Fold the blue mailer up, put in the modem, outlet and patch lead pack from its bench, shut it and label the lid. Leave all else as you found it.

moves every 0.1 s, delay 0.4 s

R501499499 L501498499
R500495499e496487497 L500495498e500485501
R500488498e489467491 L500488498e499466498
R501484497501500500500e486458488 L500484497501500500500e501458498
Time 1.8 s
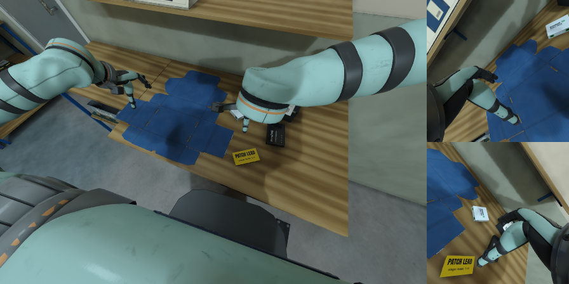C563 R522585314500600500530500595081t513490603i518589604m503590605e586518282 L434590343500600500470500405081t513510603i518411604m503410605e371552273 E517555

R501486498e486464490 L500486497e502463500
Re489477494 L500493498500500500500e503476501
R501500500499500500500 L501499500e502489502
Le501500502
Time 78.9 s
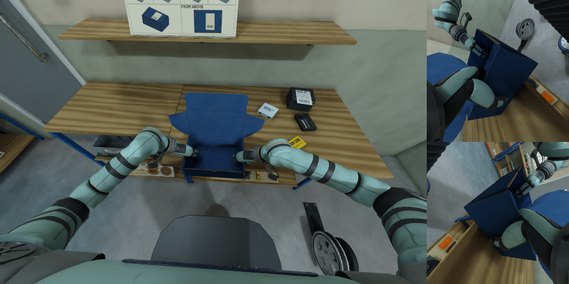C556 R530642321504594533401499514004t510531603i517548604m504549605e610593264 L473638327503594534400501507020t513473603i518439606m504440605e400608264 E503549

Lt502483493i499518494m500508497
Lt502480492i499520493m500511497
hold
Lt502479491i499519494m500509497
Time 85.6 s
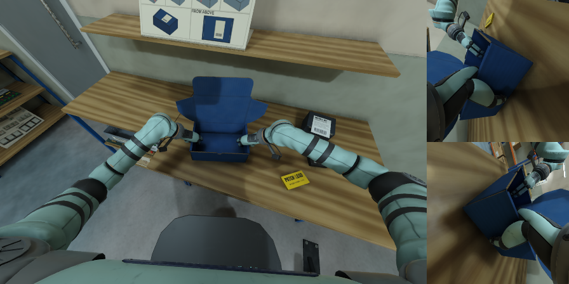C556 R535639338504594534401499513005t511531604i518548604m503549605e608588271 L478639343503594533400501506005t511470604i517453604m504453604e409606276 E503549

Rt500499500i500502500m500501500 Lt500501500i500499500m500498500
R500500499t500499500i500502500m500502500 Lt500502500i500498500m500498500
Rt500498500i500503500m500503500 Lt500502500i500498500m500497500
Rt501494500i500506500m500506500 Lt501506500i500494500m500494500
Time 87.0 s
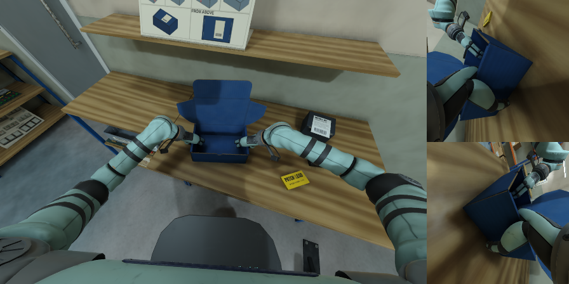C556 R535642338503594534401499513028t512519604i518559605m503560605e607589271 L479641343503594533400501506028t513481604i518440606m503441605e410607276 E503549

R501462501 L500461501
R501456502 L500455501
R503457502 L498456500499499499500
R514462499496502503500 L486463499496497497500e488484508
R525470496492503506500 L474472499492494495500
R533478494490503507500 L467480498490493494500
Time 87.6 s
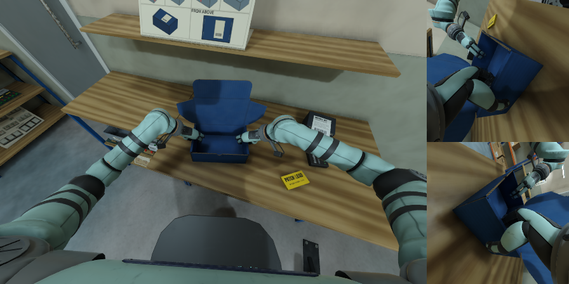C556 R536629339503594534401499513028t512519604i518559605m503560605e610583273 L479628343503594533400501506028t513481604i518440606m503441605e407602280 E503549

R535485494489504508500 L466485498490493494500
R523491496 L478492498493495496500
R509496499498501502500
L499499500
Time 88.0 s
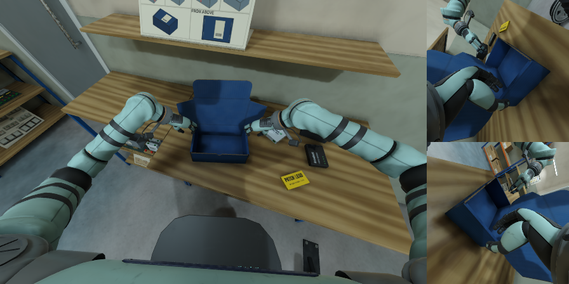C556 R545616337498597525402493517028t512519604i518559605m503560605e618573270 L469616343507597524400507498028t513481604i518440606m503441605e398595281 E503549

hold
hold
hold
R500499497
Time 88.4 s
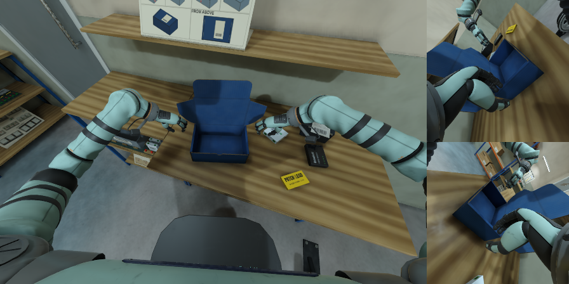C556 R551614337493598520403489520028t512519604i518559605m503560605e620571267 L464614343509598518401511493028t513481604i518440606m503441605e395593279 E503549

hold
R500498498
hold
hold
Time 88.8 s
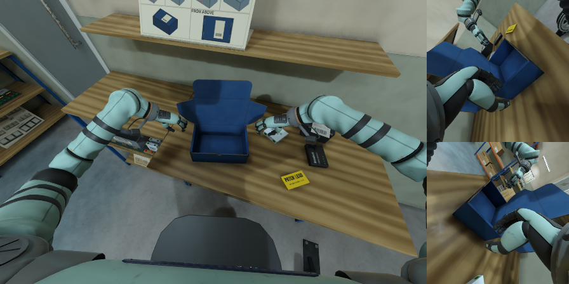C556 R551614336494598519403489520028t512519604i518559605m503560605e621571267 L464614343509598518401511493028t513481604i518440606m503441605e395593279 E503549

hold
Rt500499501i500503500
Rt500487502i500516500m500509501
Rt500470498i500534494m500523499
R500499499t499460490i500542487m500537493
Rt499463485m500539487
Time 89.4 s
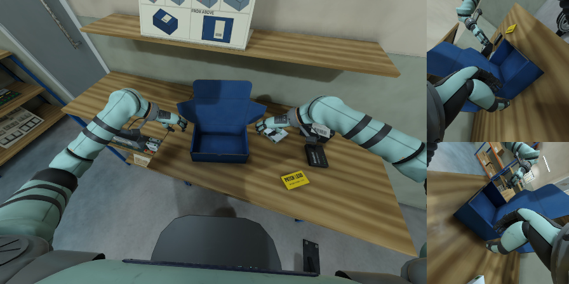C556 R551614336494598519403489520029t512518604i518560605m503560605e621571267 L464614343509598518401510493028t513481604i518440606m503441605e395593279 E503549

Rt499477487i500520489
Rt501490492i500509494m500516491
Rt501495495
Rt501498497
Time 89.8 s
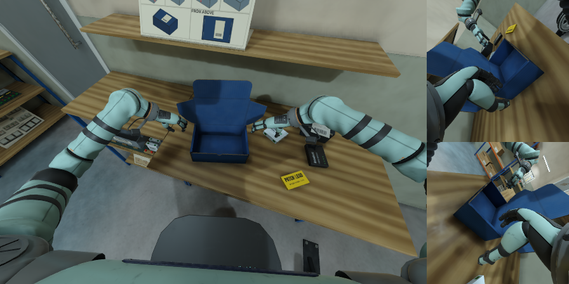C556 R551614336494598519403489520081t512480598i518601596m503595600e621571267 L464614343509598518401510493028t513481604i518440606m503441605e395593279 E503549

R511501498500500499500t501505504i500493505m500493505
R531505495500499498500t500511508i500487509m500487509
R545508492501498498500t500511508i500488509m500487509
R549509492501498498500t500508506i500491507m500495504
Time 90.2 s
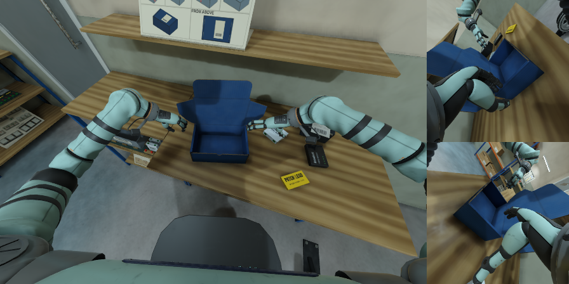C556 R551614336493598519403489520081t512469590i518610590m503611591e621571267 L464614343509598518401510493028t513481604i518440606m503441605e395593279 E503549

R548509492501498498500i500496503m500495503
R548510492501498497500t500503502i500497502
R548509493500498497500t500499500i500497501m500498501
R548509493500498497500t500499498i500494502m500497501
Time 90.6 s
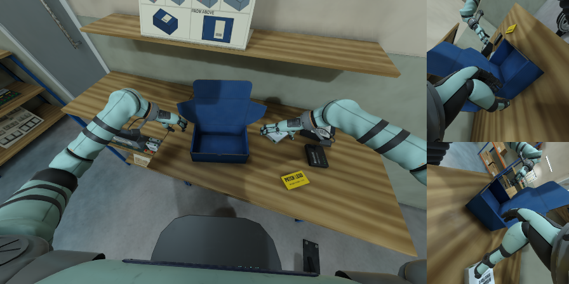C556 R568618334496598520402492518081t513480598i518598599m503598600e626569258 L463614343509598518401511493028t513481604i518440606m503441605e395593279 E503549

R547509493501498497500t500499499i500499500m501500500
R547509492501498497500t500502500i500502499
R548509492501499497500t501502501m500501500
R548509493500499496500
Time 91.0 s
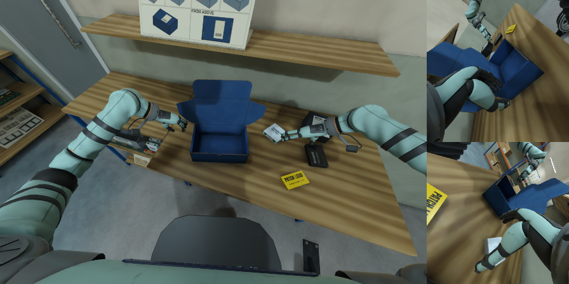C556 R590622330498598521401495515081t513482600i518593602m503595602e629568250 L464614343509598518401511493028t513481604i518440606m503441605e395593279 E503549

R536506494500499497500t500501501
R516502497
hold
hold
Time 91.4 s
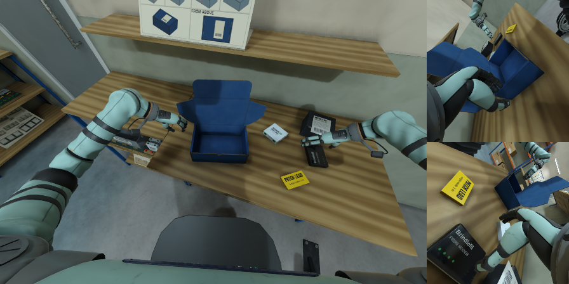C556 R611627327501597522401499512081t514483600i518595601m504595602e630568247 L463614343509598518401510493028t513481604i518440606m503441605e395593279 E503549

hold
hold
hold
R499498500
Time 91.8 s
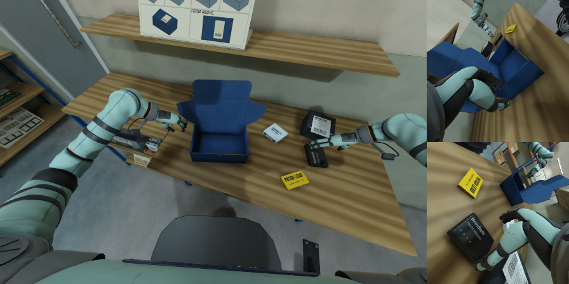C556 R616628327502597522401500512081t513484600i518595601m503595602e630569247 L463614343509598518401510493028t513481604i518440606m503441605e395593279 E503549

hold
hold
hold
R501514498500502500500
R502529497500505500500
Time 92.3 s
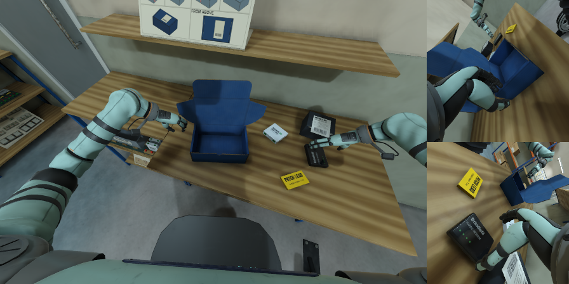C556 R616628327502597522401500512081t513484600i518595601m503595602e630569247 L463614343509598518401510493028t513481604i518440606m503441605e395593279 E503549

R501531498
R500525499
R499513499
hold
hold
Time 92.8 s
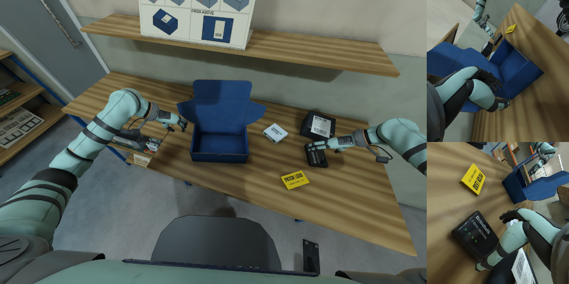C556 R616636327503598522401500516081t513484600i518595601m503595602e628575247 L463614343509598518401510493028t513481604i518440606m503441605e395593279 E503549

R499498499t500503502i500498502m500497502
Rt500509504i500493504m500491503
Rt500513504i500487504m500488503
Rt500514503i500485503m500488502
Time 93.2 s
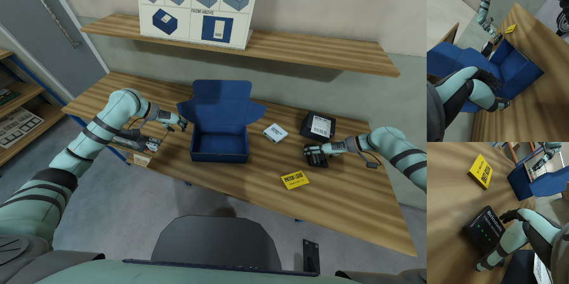C556 R616642326503597522401500516081t513484600i518595601m503595602e627577247 L463614343509598518401510493028t513481604i518440606m503441605e395593279 E503549

Rt500509501m500489500
Rt500501500i500502500m500496500
Rt500495499i500498501m500501500
Rt500505501i500492501m500499500
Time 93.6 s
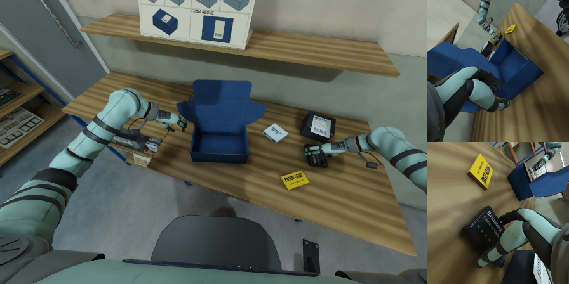C556 R616642326503597522401500516080t513493604i518585605m503586605e627577248 L463614343509598518401510493028t513481604i518440606m503441605e395593279 E503549

Rt500514502i500485501m500494500
Rt500518502i500486500m500493500
Rt500520502i499483499m500490499
Rt500523503i499482499m500490499
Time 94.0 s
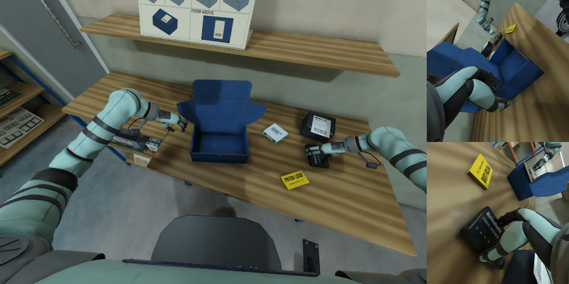C556 R616642326503597522401500516075t513494604i518581606m503582605e627577248 L463614343509598518401510493028t513481604i518440606m503441605e395593279 E503549

Rt501523503
Rm500492500
Rt501524503i500484500
R498496499
R492480500e505487499
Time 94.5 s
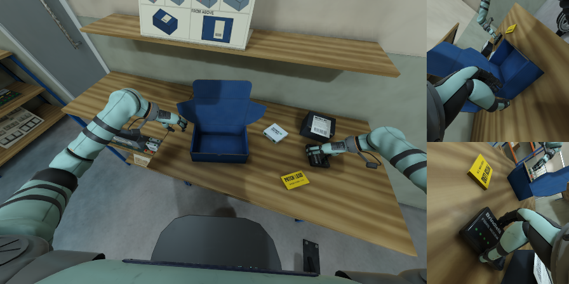C556 R616642327503597522401500516071t512494604i517577606m503578605e627577248 L463614343509598518401510493028t513481604i518440606m503441605e395593279 E503549

R483464502
R467467503500499500500
R454477505
R449482506500499500500
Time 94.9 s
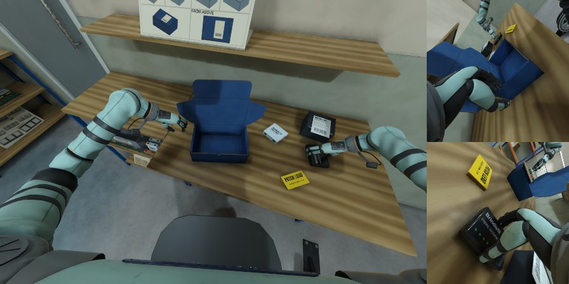C556 R615638327504597522401500516071t513494605i518577606m503578605e628574247 L463614343509598518401510493028t513481604i518440606m503441605e395593279 E503549

R448484506500498501500
R448484506500498501500
R449484506
R449484506500499501500
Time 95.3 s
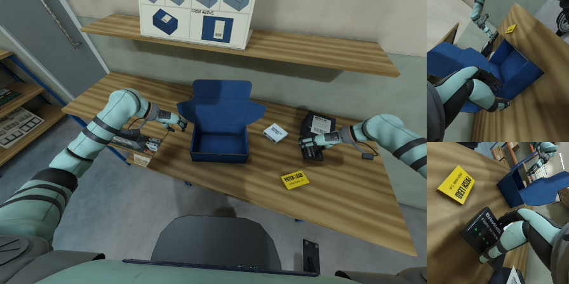C556 R598628329504597522401501515071t513494605i518577606m503578605e629569249 L463614343509598518401510493028t513481604i518440606m503441605e395593279 E503549

R449484506500498501500
R449485506501498500500
R449486506501498500500
R448488505
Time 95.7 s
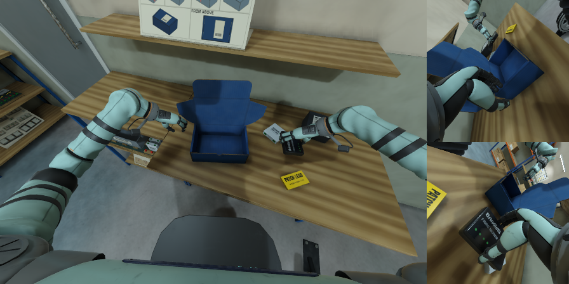C556 R575622333503598522401500513071t513494605i518577606m503578605e626570257 L463614343509598518401510493028t513481604i518440606m503441605e395593279 E503549

R448491505500498501500
R448494504
R447496504500499500500
R447497503500498500500
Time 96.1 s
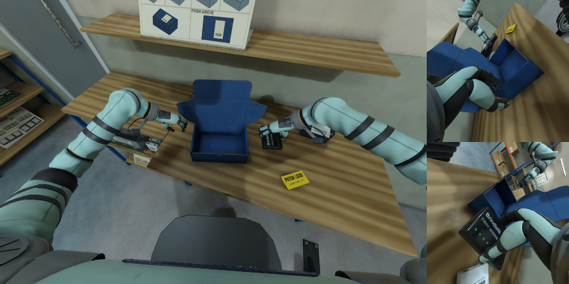C556 R552617336503597522401501511071t513494605i518577606m503578605e619572269 L464614343509598518401510493028t513481604i518440606m503441605e395593279 E503549

R448497503
R448498503501499501500
R451502503501499501500
R465518502
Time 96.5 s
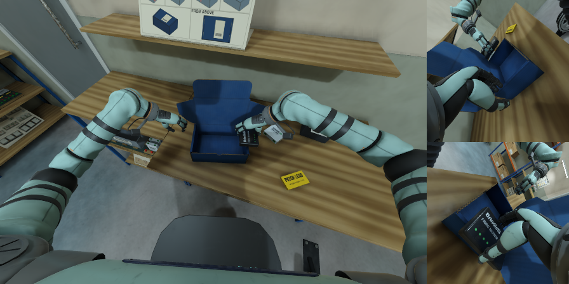C556 R529616338503598522400501508071t513494605i518577606m503578605e606575282 L464614342509598518401510493028t513481604i518440606m503441605e395593279 E503549

R481536501
R494547500
R500548499
R502536498501499500500
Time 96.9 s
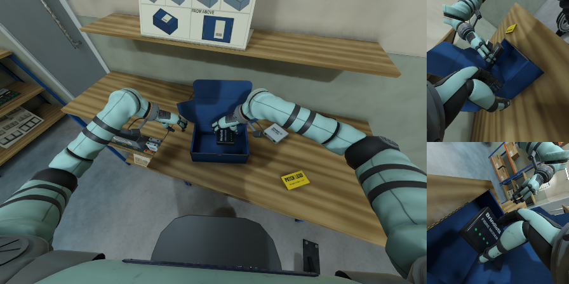C556 R509619340502598522400501506071t513494605i518577606m503578605e592578291 L464614342509598518401511493028t513481604i518440606m503441605e395593279 E503549

R502521498t501517503i499487500m500494500
R502508499t500506501i500496500m500498500
Rt500499500i500501500m500501500
Ri500501500m500502500
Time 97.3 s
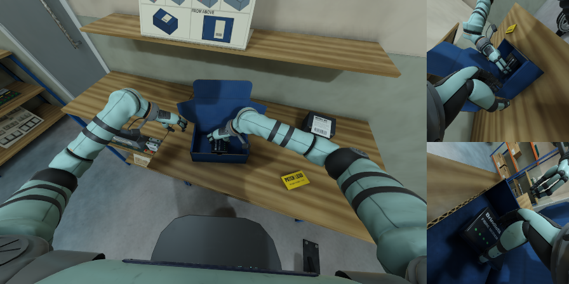C556 R506638341502597522400500506071t513494605i518577606m503578605e586589287 L464614342509598518401510493028t513481604i518440606m503441605e395593279 E503549

R501499499t500499500i500502500m500502500
Rt500499499i500502500m500502500
Rt500495498i500507500m500507500
Rt500494497i500509499m500510500
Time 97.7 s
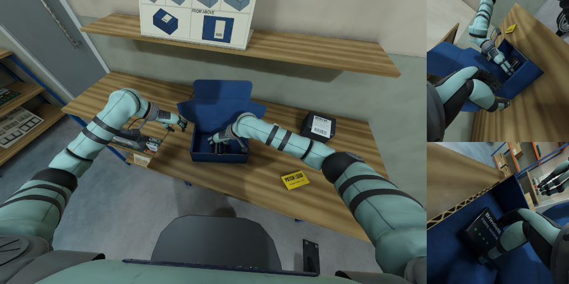C556 R507641341502597523400500506075t513492604i518579605m503579605e586590287 L464614342509598518401511493028t513481604i518440606m503441605e395593279 E503549

Rt500496498
Rt499500500i500503499
Rt500502501
hold
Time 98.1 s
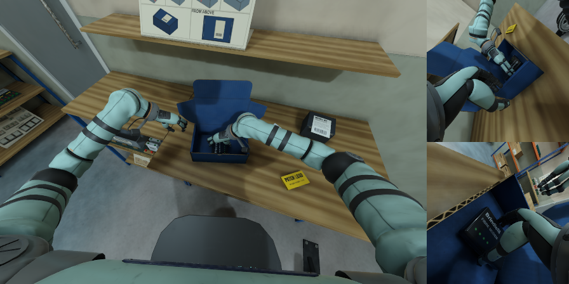C556 R507641341502597523400500506081t513488602i518587605m503586606e586590287 L464614342509598518401511493028t513481604i518440606m503441605e395593279 E503549

hold
hold
hold
R501498498
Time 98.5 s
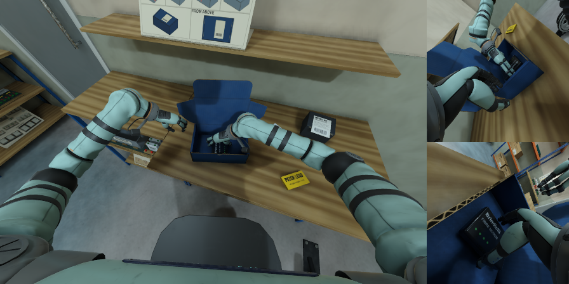C556 R507641341502597523400500506081t513489603i518589604m503590605e586590287 L464614342509598518401511493028t513481604i518440606m503441605e395593279 E503549

R502498498
hold
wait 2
R500499499
R500491499
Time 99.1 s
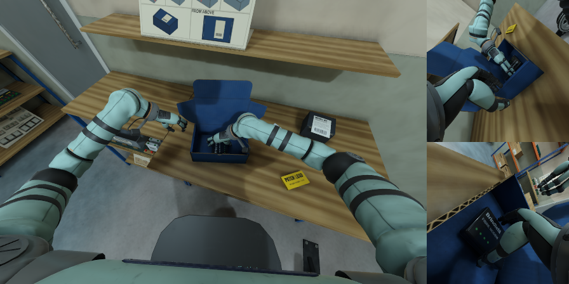C556 R507641341502597523400500506081t513489603i518589604m503590605e587590287 L464614342509598518401511493028t513481604i518440606m503441605e395593279 E503549

R500471499
R502454499t499499500i500501499m500501499
R504449499500501500500t499494497i500507496m500507496
R512457497499504501500t499490494i500512493m500510493
R529473494498508501500i500513493
R544488492498511501500
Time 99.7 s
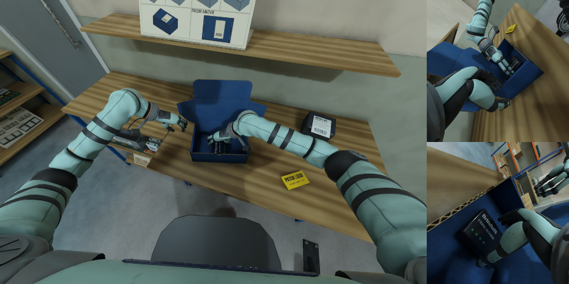C556 R507633341502597523400500506081t513489603i518589604m503590605e589584289 L464614342509598518401511493028t513481604i518440606m503441605e395593279 E503549

R550496491498513501500t498498499i500506496
R550498491498514502500i500504497
R550498491498514502500t501499499i500503497
R549498492498513501500i500503497
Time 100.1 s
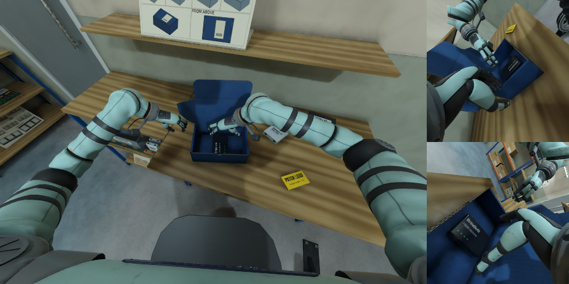C556 R516618339503598522401500515081t512479597i518598600m503599599e601577286 L464614342509598518401511493028t513481604i518440606m503441605e395593279 E503549

R549499492498513501500t502500500i500503497
R549499492498514501500i500503497
R549500495498515501500
R547502504498515501500
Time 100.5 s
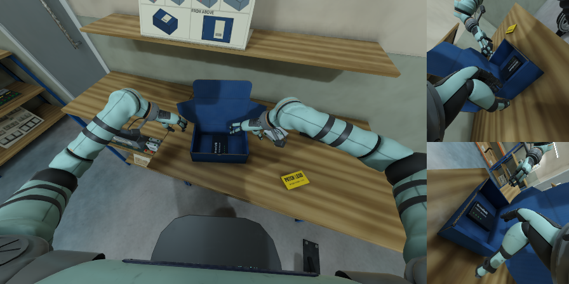C556 R538617335504598519406497535081t512478597i518599600m503600598e616573272 L464614342509598518401511493028t513481604i518440606m503441605e395593279 E503549

R540506518498515501500
R532510531498515501500
R524513539499515500500
R519514543499514500500
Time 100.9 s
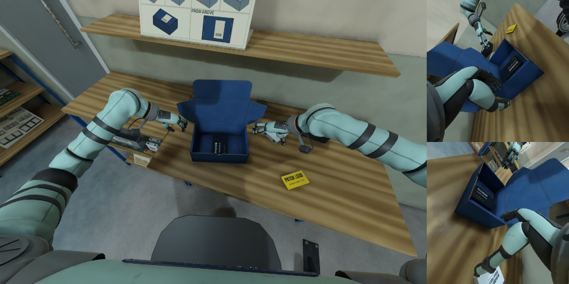C556 R560618333506599515416497555081t513478597i517599600m503600598e626567260 L464614343509598518401511493028t513481604i518440606m503441605e395593279 E503549

R517515542499513501500
R513513534500511500500
R506506518
R500500504501502499500
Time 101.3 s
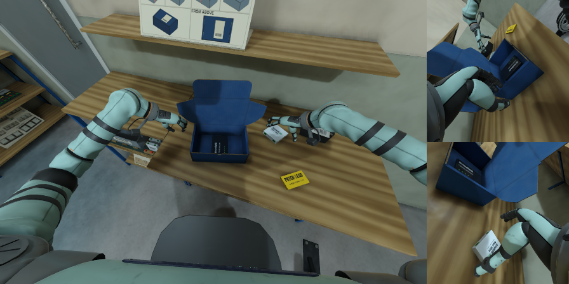C556 R574623347506599510431497572081t513478597i517599600m503600598e622571265 L464614343509598518401510493028t513481604i518440606m503441605e395593279 E503549

hold
hold
R499514499500500500500
R499530499
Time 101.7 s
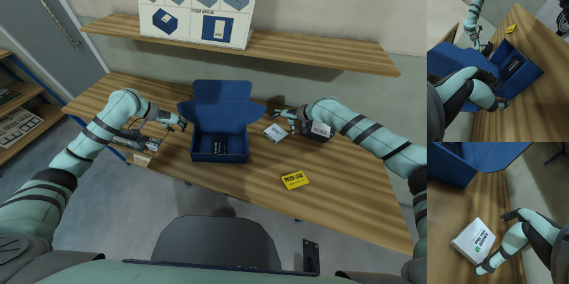C556 R579628359507599508440498580081t513478597i517599600m503600598e617574270 L464614342509598518401510493028t513481604i518440606m503441605e395593279 E503549

R499532499
R499525499
R500513498
hold
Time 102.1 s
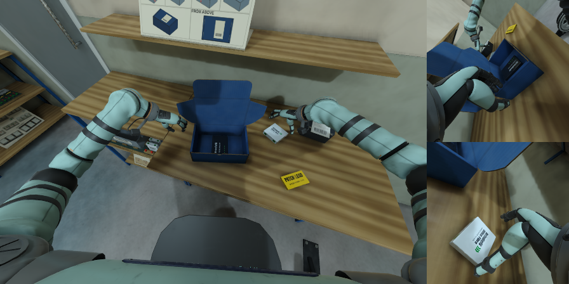C556 R578632359507599508441498580081t513478597i517599600m503600598e616578270 L464614343509598518401510493028t513481604i518440606m503441605e395593279 E503549

R500498499
Rt500502501i500494503m500498502
Rt500509505i500486506m500493505
Rt500512506m500489506
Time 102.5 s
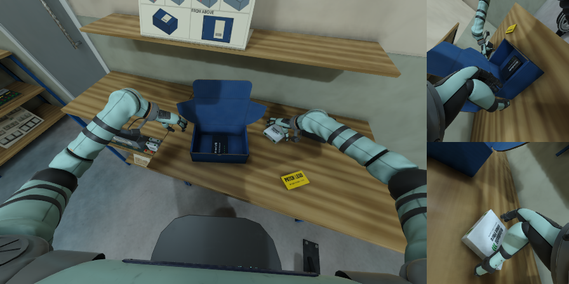C556 R578642358507599508441498580081t513478597i517599600m503600598e614581270 L464614342509598518401510493028t513481604i518440606m503441605e395593279 E503549

Rt500510505m500488505
Ri501502500m500488503
Rt500505502i500498501m500501500
Rt500512503i500492502m500502499
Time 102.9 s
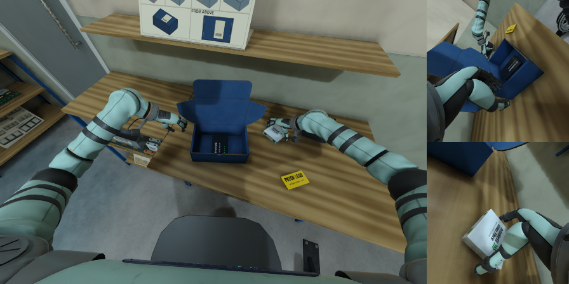C556 R578642359507599508441498580081t513483600i517589604m503596602e614581270 L464614342509598518401510493028t513481604i518440606m503441605e395593279 E503549

Rt501520503i499485503m500499499
Rt501522503i499484503m500496500
Rt501523504i499481503m500491502
Rt501525504i500477501m500491502
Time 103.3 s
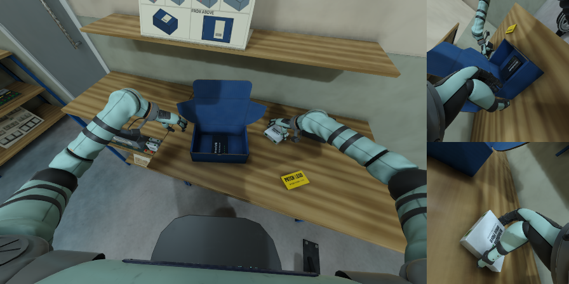C556 R578642359507599508441498580081t512488603i518587605m503588605e614581270 L464614343509598518401510493028t513481604i518440606m503441605e395593279 E503549

hold
Rt502527504m500494501
R499497498i499481501m500495500
R497480494500499500500
